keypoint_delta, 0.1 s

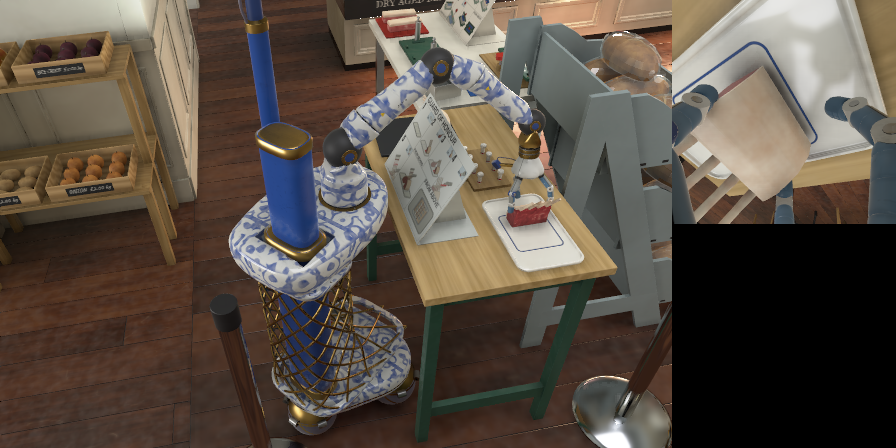R 525 1122 1340, 4 98 -21, 77 11 63, 107, tips 0 -69 147, 41 24 148, -58 34 147. Base. Camera 1182, -3 66 75, 100 5 0

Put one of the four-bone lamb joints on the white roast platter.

R500500500496500497503501503t500498500i502501500m498501500 B500500500
